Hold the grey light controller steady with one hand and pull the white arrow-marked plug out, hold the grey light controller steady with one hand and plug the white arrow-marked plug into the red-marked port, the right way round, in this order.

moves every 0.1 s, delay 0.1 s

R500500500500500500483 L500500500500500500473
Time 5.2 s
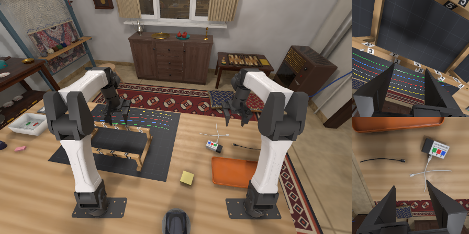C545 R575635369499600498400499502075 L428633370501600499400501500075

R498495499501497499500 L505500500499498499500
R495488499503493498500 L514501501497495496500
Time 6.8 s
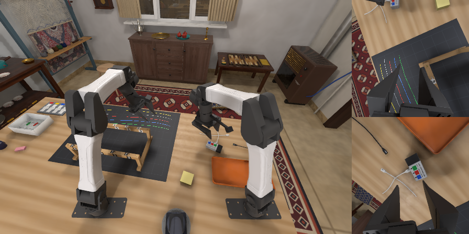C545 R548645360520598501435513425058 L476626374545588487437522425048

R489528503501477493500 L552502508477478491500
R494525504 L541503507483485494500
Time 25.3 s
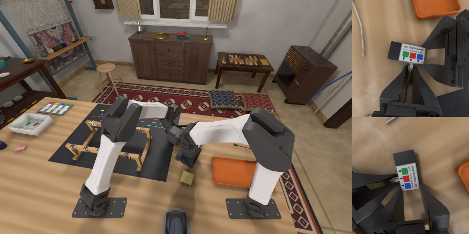C545 R522660347506598518584505446039 L519660355547584473445504417021

L497450507
R498487506 L493434508
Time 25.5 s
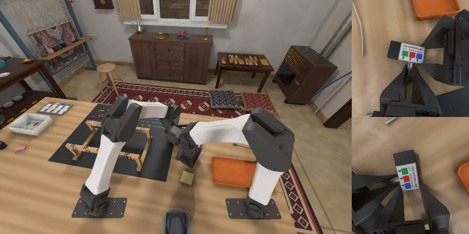C545 R522660347506598518584505446039 L519658355547584473445504417021

R499483506504503503500 L487422510504498495500
R501480506503506502500 L479416512504497495500
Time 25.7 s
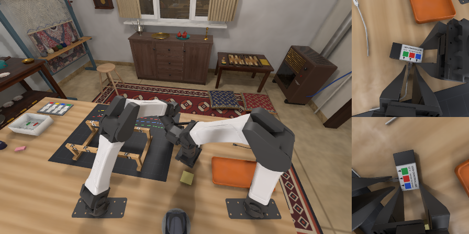C545 R522660347506598518584505446039 L518651357548584474445506417021

R505482506502511500500 L469419514503496495500
R510487507501517498500 L461429517501496495500
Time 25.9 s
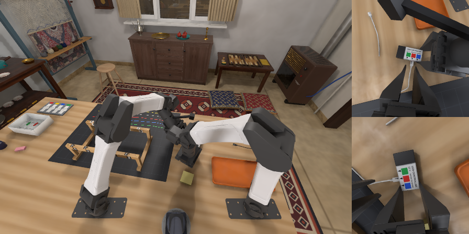C545 R522659347505598518584505445039 L516640359550584478447510416021

R517491509501527497500 L454448522498496497500
R524494510501536497500 L449468525495496498500
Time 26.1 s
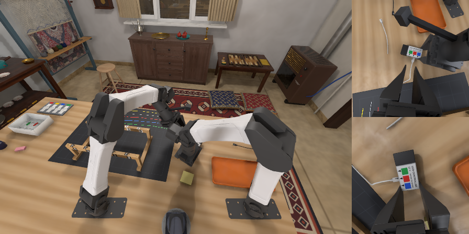C545 R522656348506598518580507440039 L511631363553583482450513414021

R529498511501544496500 L447478526495496499500
R531499511502549496500 L448486526495497498500
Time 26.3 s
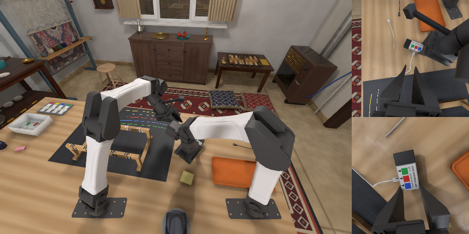C545 R525656350509598517570506429039 L503625369554582484454514413021

R531498510503551497500 L457494521496499498500
R530499509503552497500 L467499514496500498500
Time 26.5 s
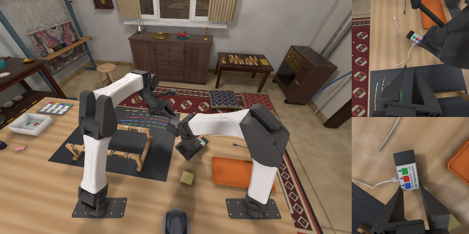C545 R529656352513598515554506416039 L495622374555582486457514411021

R528500507502553498500 L480500506
R525501507501553499500
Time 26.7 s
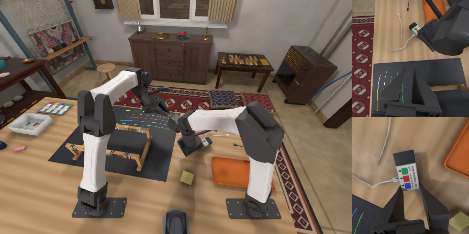C545 R532656354516598512533507406039 L490622377555582486458513410021

R523504508502553501500
R521507508502551501500
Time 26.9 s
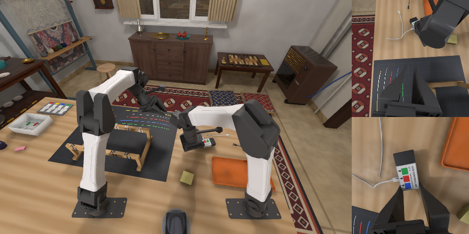C545 R536656356518598509510508401039 L488622377555582485458512410021

R519511503501545501500
R516514499499537499500
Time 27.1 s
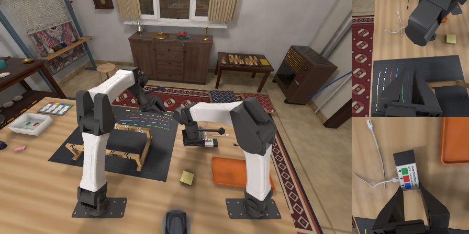C545 R539656358519598507487509401039 L488622376556582484457512410021

R512515495498528498500
R508513493497519498500
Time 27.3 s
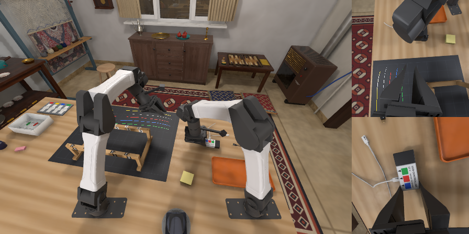C545 R542658359520598504471510405039 L488622376556582484457512410021

R504509495 L502502501
hold
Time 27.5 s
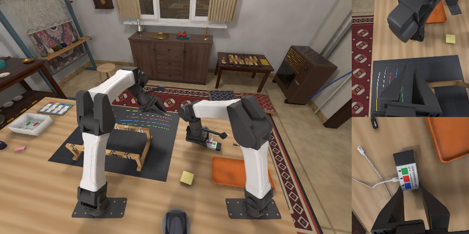C545 R543660358522598501463509408039 L488622376556582484457512410021

R500504497498505500500
hold
